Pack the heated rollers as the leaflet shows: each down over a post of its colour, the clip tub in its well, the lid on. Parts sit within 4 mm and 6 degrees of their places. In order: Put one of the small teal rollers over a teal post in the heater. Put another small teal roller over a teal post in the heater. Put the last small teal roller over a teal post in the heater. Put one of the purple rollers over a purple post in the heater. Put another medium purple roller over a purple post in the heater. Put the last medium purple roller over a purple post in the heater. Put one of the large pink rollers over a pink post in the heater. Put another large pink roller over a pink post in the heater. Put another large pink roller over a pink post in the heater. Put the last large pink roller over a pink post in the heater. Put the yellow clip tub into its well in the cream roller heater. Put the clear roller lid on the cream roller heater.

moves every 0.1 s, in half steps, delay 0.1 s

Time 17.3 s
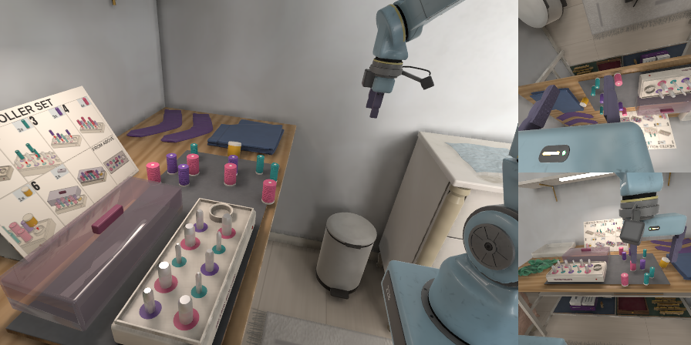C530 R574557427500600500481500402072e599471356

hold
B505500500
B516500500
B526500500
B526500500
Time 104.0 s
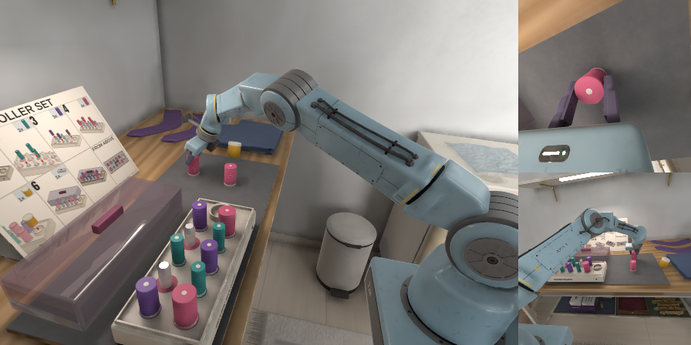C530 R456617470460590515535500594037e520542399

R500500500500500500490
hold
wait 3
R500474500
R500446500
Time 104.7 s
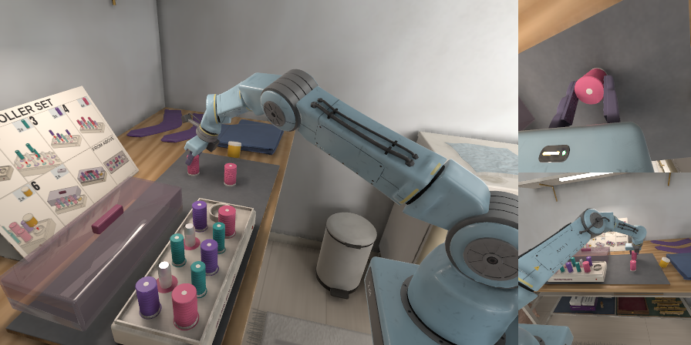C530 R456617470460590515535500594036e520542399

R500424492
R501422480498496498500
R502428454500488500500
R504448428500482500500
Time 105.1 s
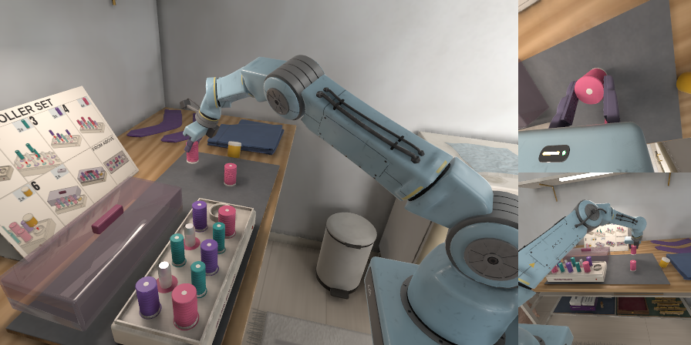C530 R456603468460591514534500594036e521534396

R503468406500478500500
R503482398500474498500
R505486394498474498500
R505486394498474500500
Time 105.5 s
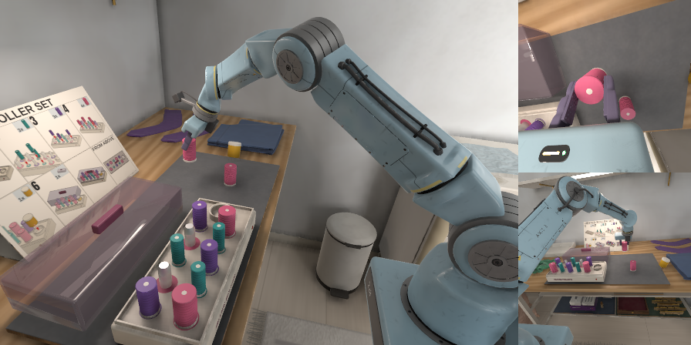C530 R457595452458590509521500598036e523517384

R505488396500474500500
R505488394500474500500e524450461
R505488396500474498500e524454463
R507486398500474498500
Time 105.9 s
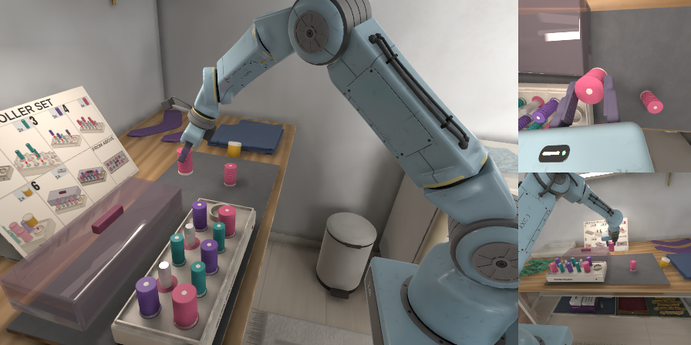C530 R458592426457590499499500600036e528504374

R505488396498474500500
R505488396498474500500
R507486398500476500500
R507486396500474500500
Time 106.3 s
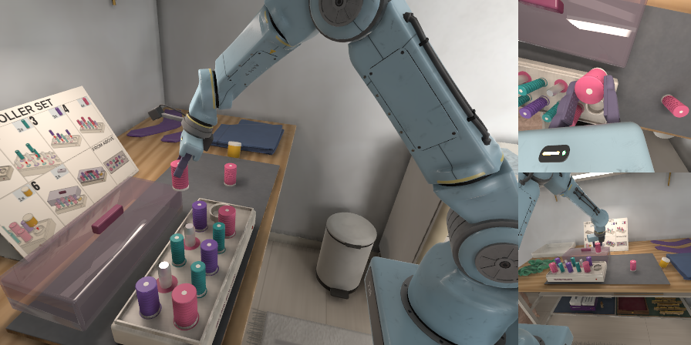C530 R459589403458590491479500598036e533496366

R505486396498474498500
R505488398500474498500
R507488396500474500500
R507486396500474500500
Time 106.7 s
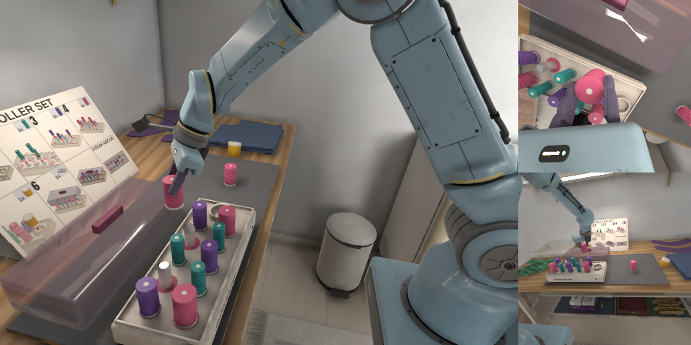C530 R460586383461591484463500593036e537490357

R507486398500474500500
R505490398500476500500
R506504412498478500500
R504522430498482500500
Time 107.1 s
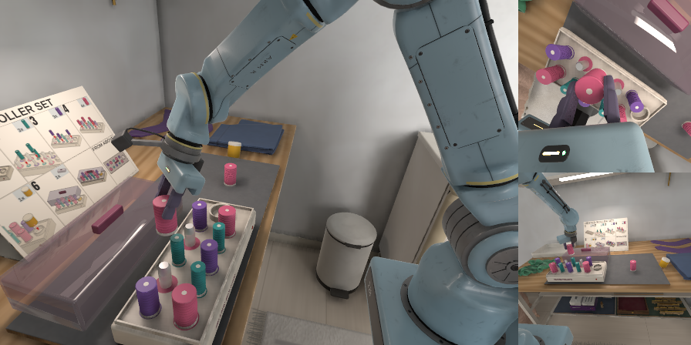C530 R462583358465591476443500582036e541486349

R502530462
R501528486500498498500
R500516498
hold
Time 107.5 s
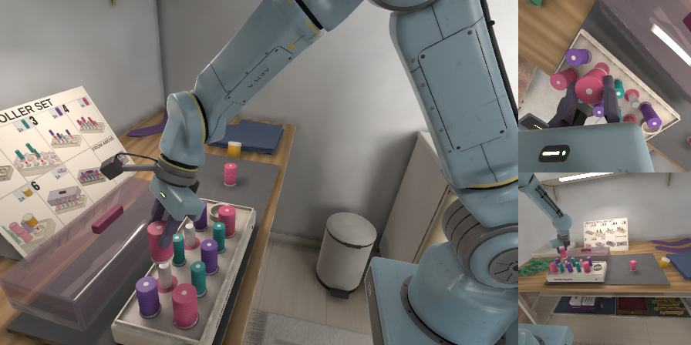C530 R462589348468591473437501578036e538487347

hold
hold
R500500502
hold
hold
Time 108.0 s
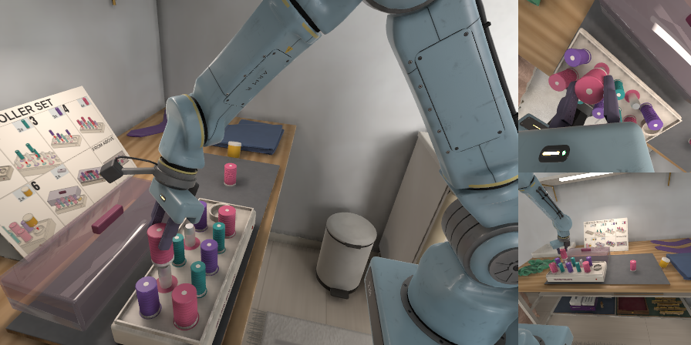C530 R462589348468591473437501578036e538488347

hold
R502508498500500502500
R502518498502500504500
R502522498
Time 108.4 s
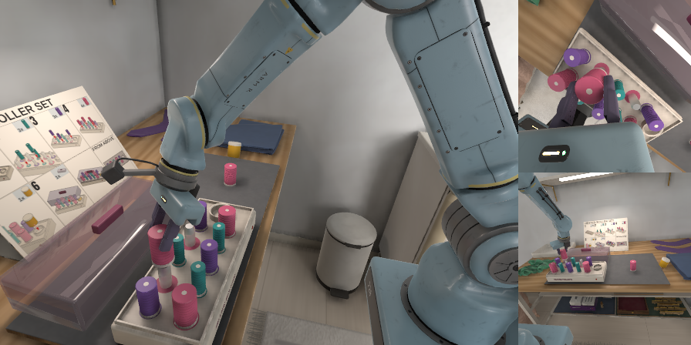C530 R462591348467590473437500578036e538488347

R500524500
R500530500
R500538500
R500542500
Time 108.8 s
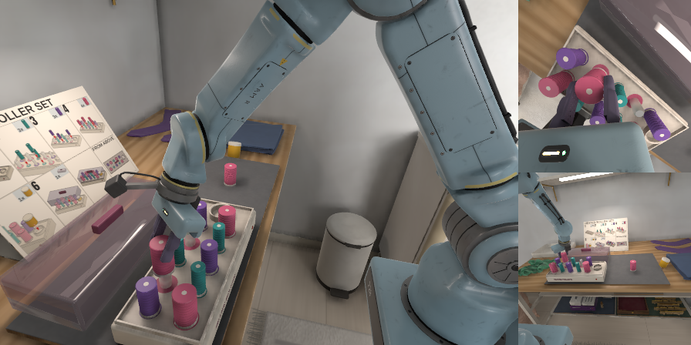C530 R463596347466590474437499578036e535490349

R500540500
R500532500
R500520502
R500508500
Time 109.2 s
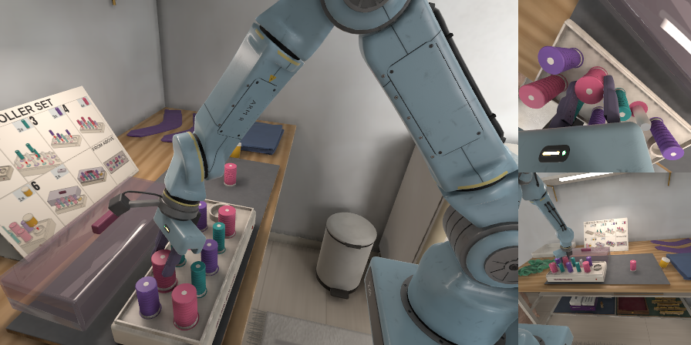C530 R463605347466590474437499578036e531494352

R500502500
hold
hold
R500502500500500500518
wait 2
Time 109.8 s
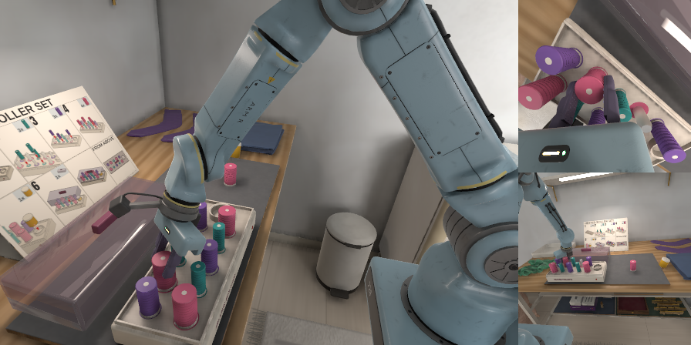C530 R463605347466590474437499578039e530494352

hold
hold
hold
R498476504e514490497
R496450506
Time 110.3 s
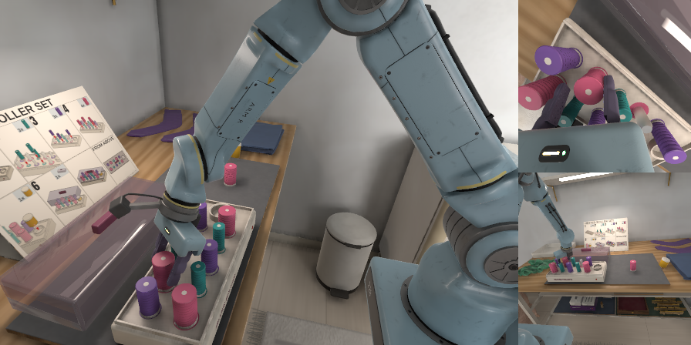C530 R463605347466590474437499578055e530494353

R499430512502498500500
R503426520502496498500
R509448552504490494500
R516484583506484492500
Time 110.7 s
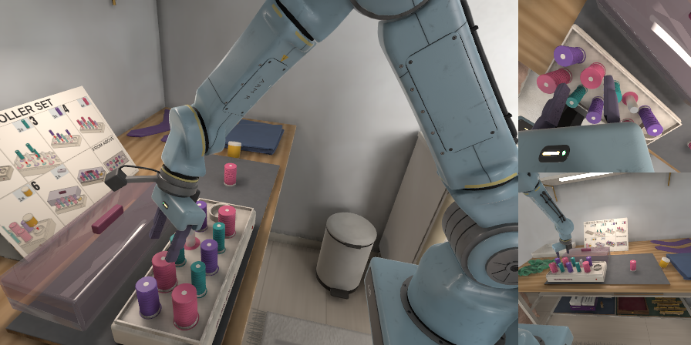C530 R462592350467591474436499577055e537489349

R517508601508480492500
R517516603510480492500
R517520603510480492500
R517520603510480492500
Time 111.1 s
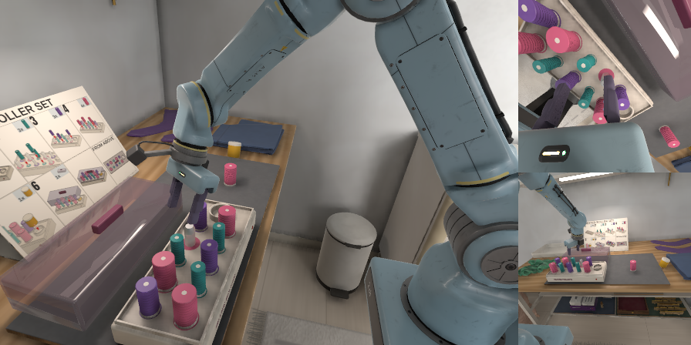C530 R466591370477594475426499567055e536491357

R519520605510482492500
R519520605512482493500
R517518603512480493500
R517518603512480493500
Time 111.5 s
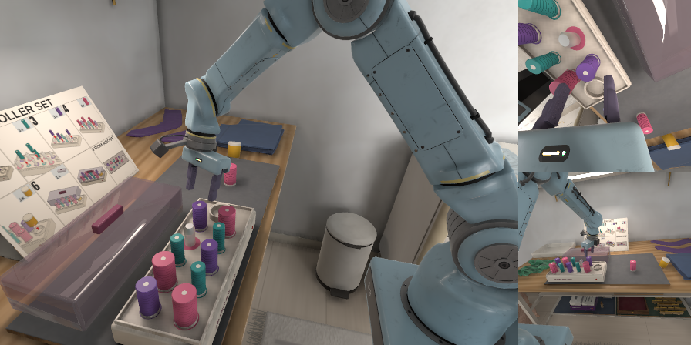C530 R470595394486597480417499555055e533497367

R517520605512480493500
R517520605512482493500
R517518603512482495500e495538556
R517518607512480495500
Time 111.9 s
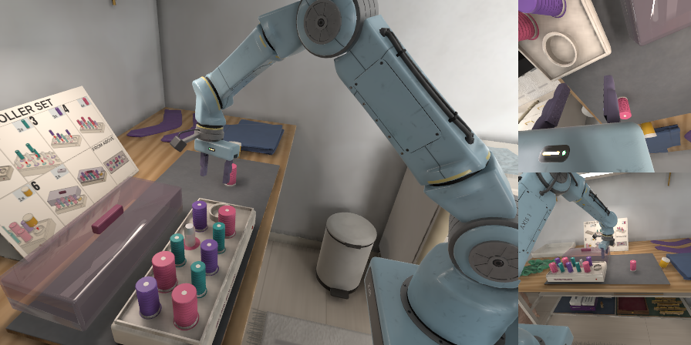C530 R474599416493599486409500542055e530505378

R517518607512480495500
R515520603512482495500
R515518597512482497500
R514514585510484498500
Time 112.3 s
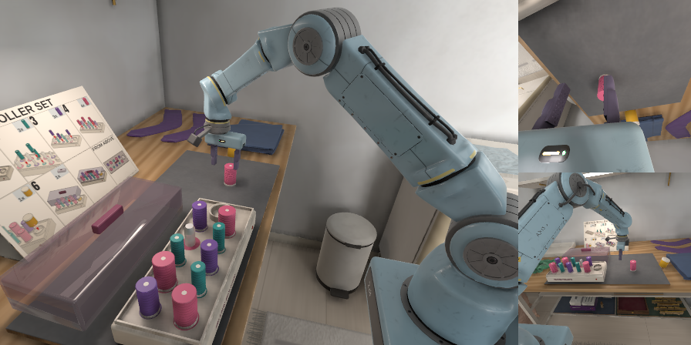C530 R478603440498600494404500528055e529515390

R509510562508488500500
R506508540506494500500
R503502518504498500500
R500500504
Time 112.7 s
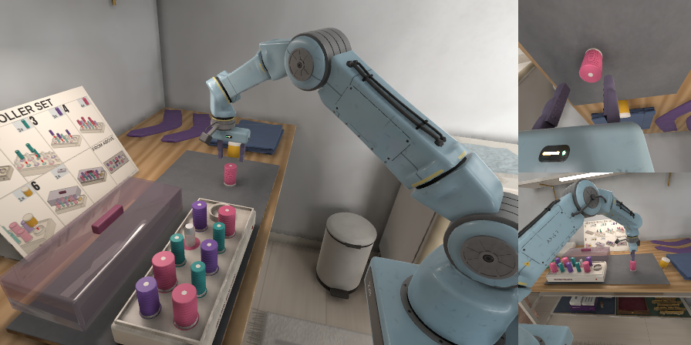C530 R480606453500600499402500519055e529522397

hold
hold
hold
R500518498
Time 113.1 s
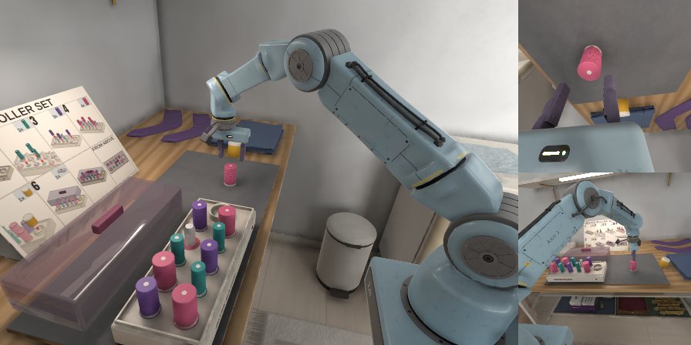C530 R480606455500600500402500518055e529522397

R502536498
R502544498498500500500
R504540498
R504532500
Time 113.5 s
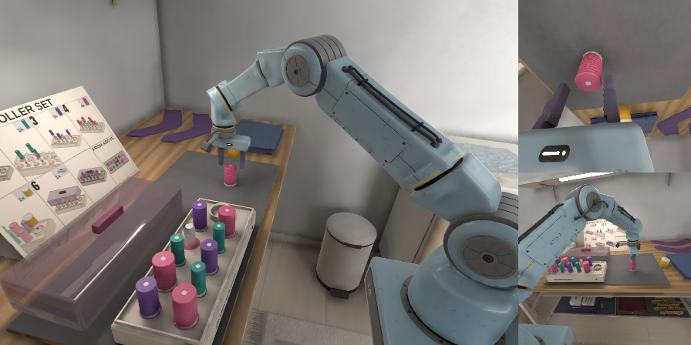C530 R481612454500600500402500518055e528525398

R504524500
hold
R500504498
hold
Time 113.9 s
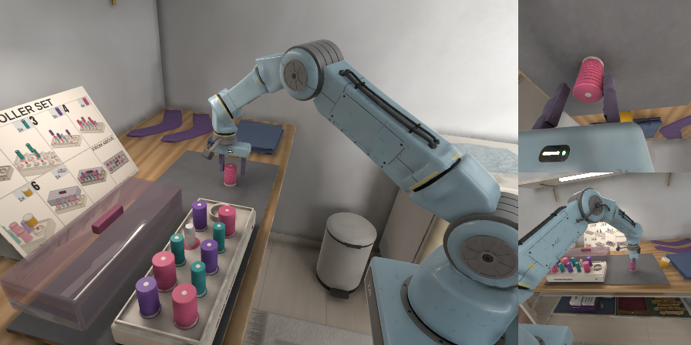C530 R481618454500600500402500518055e528527399

hold
R500500500500500500460
R500500500500500500460
R500500500500500500460
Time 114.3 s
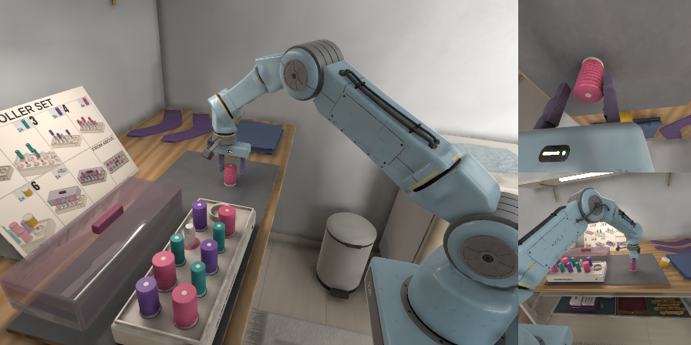C530 R481618454500600500402500518053e528527399

R500500500500500500460
R500500500500500500490
R500500500500500500490
R500500500500500500490
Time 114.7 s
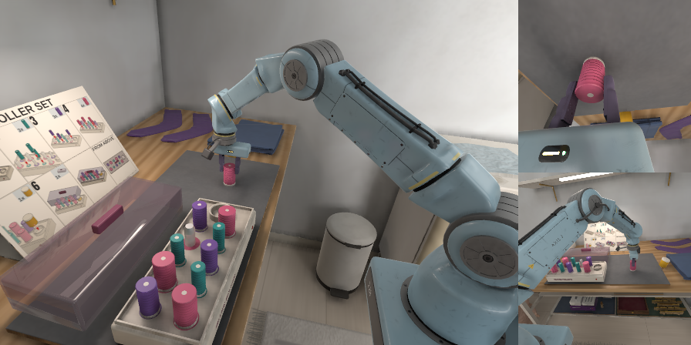C530 R481618454500600500402500518037e528527399

hold
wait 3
R500474500
R500448498
R499430486500504500500
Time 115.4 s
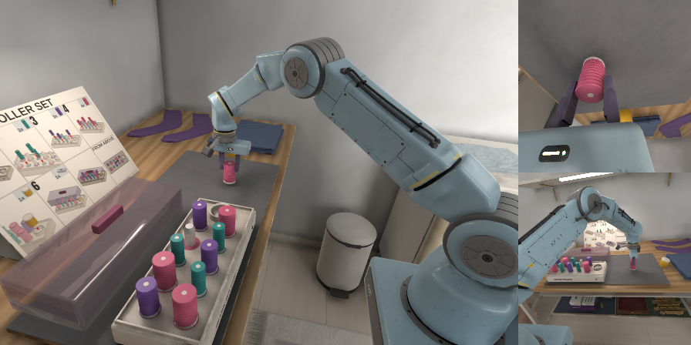C530 R481614454500600500402500518037e528526399

R497428470500510500500
R493440444500518500500
R490456422500524500500
R485466409500528500500
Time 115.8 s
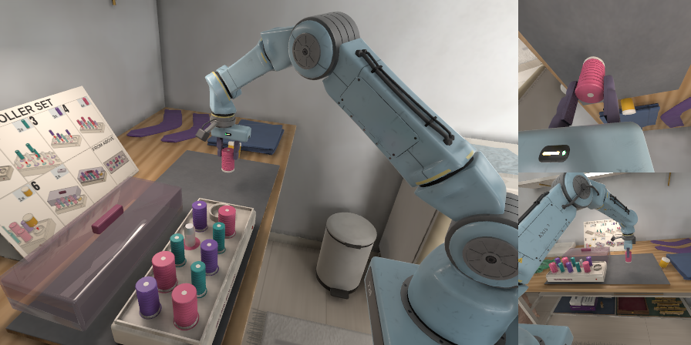C530 R480600445499600500404499528037e530515391

R487468409500530498500
R487470407500530498500
R487470407500530500500
R485470405498530500500
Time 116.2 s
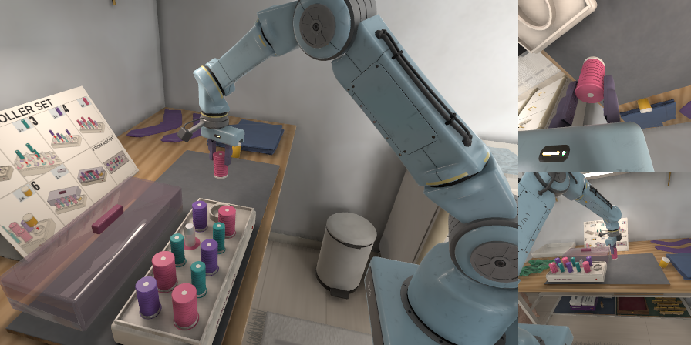C530 R477593425500600501413500549037e529504376

R485470405498530500500e509466437
R485470407500530500500e511468439
R487470407500530500500
R487470407500530500500
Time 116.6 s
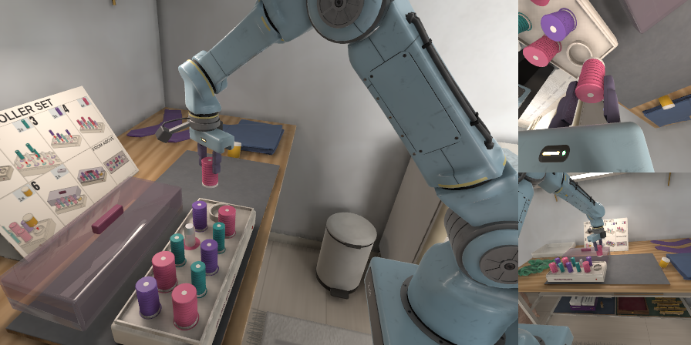C530 R474587404500600500426499568037e531496361

R485472407500530500500
R485476407500530500500
R488488413498528500500
R491518436498520498500
